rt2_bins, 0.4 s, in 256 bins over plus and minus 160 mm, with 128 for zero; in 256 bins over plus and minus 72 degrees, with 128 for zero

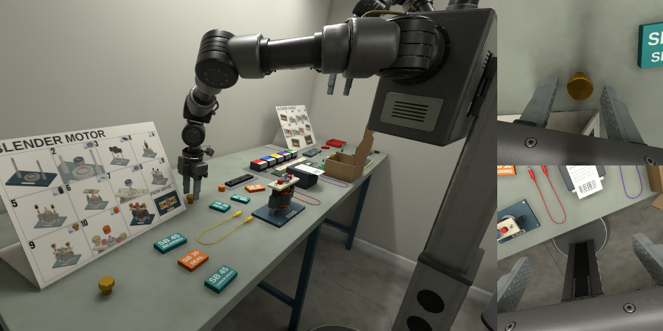R 375 -94 416, 0 0 -100, 0 -100 0, 110. L 561 408 38, 0 0 -100, -100 -1 0, 48. Base. Camera -152 878 447, 66 -68 -32, -68 -72 11

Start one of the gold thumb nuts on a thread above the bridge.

0 128 128 128 128 128 128 0 128 128 124 128 128 128 145 128 128 128
